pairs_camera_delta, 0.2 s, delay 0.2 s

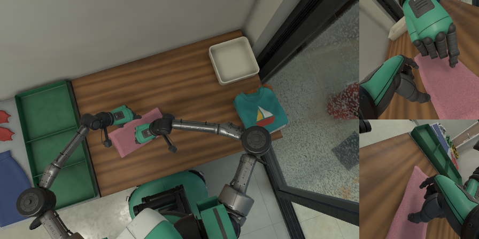R -151 77 1109, -7 2 100, -91 41 -7, 53, tips 15 1 124, 15 93 126, 6 43 74, -10 41 66, -21 39 59. L -226 10 1121, 7 17 98, -90 43 -1, 53, tips 15 0 125, 15 -94 126, 6 -44 74, -10 -40 66, -21 -39 60. Base. Camera 1164, 0 -17 -99

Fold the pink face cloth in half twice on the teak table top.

R: position x=+0 y=+0 z=+0 thumb thumb_x=+0 thumb_y=+0 thumb_z=+0 index index_x=+0 index_y=+0 index_z=+0 middle middle_x=+0 middle_y=+0 middle_z=+0 ring ring_x=+0 ring_y=+0 ring_z=+0 little little_x=+1 little_y=+0 little_z=+0 | L: position x=+18 y=-7 z=+3 rotation rx=+0.7 ry=-2.5 rz=+1.3 grip=+1 thumb thumb_x=-1 thumb_y=+1 thumb_z=+0 index index_x=+0 index_y=+0 index_z=+0 middle middle_x=+0 middle_y=+0 middle_z=+0 ring ring_x=+0 ring_y=+0 ring_z=+0 little little_x=+0 little_y=+0 little_z=+0 | base forward=+0 left=+0 turn_left=+0.0
